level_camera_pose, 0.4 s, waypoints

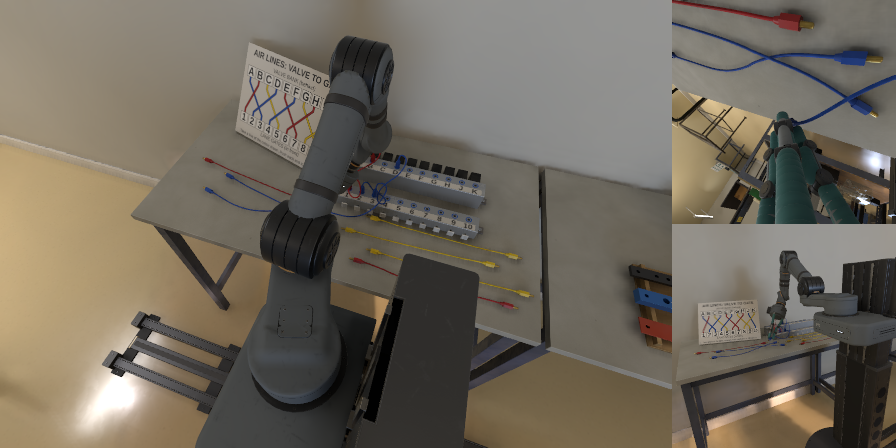R -106 722 543, -64 74 -21, 70 68 24, 18. Base. Camera 800, 0 82 57, 100 0 0
R473680386436574479570568524018 B500500500

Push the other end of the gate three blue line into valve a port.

R483666399471595490589531534000
